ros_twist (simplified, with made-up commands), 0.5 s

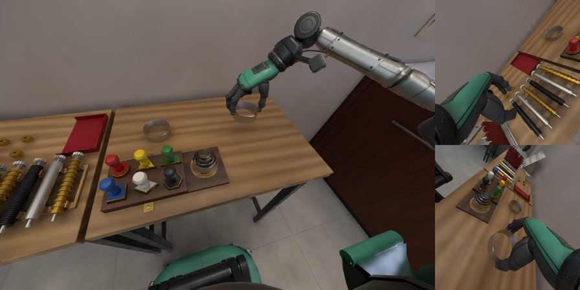R 507 -224 120, 1 0 -100, 13 99 0, 73, tips 15 4 125, 24 91 126, 6 92 125, -10 42 56, -22 42 51. L 417 474 204, 0 0 -100, -94 35 0, 42, tips 15 -18 124, 24 -76 125, 7 -75 125, -10 -41 66, -22 -39 59. Base. Camera 171 -23 396, 60 -21 -77, -26 -96 6

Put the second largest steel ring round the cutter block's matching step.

right_twist: {linear: {x: -0.136, y: 0.197, z: -0.001}, angular: {x: -0.01, y: -0.01, z: 0.17}}
right_gripper: {position: 0.058}
right_thumb: {thumb_x: 0.000, thumb_y: 0.000, thumb_z: 0.000}
right_index: {index_x: 0.000, index_y: 0.000, index_z: 0.000}
right_middle: {middle_x: 0.000, middle_y: 0.000, middle_z: 0.000}
right_ring: {ring_x: 0.000, ring_y: 0.000, ring_z: 0.000}
right_little: {little_x: 0.000, little_y: 0.000, little_z: 0.000}
left_twist: {linear: {x: 0.000, y: 0.000, z: 0.000}, angular: {x: 0.00, y: 0.00, z: 0.00}}
left_gripper: {position: 0.042}
left_thumb: {thumb_x: 0.000, thumb_y: 0.000, thumb_z: 0.000}
left_index: {index_x: 0.000, index_y: 0.000, index_z: 0.000}
left_middle: {middle_x: 0.000, middle_y: 0.000, middle_z: 0.000}
left_ring: {ring_x: 0.000, ring_y: 0.000, ring_z: 0.000}
left_little: {little_x: 0.000, little_y: 0.000, little_z: 0.000}
cmd_vel: {linear: {x: 0.000, y: 0.000}, angular: {z: 0.000}}
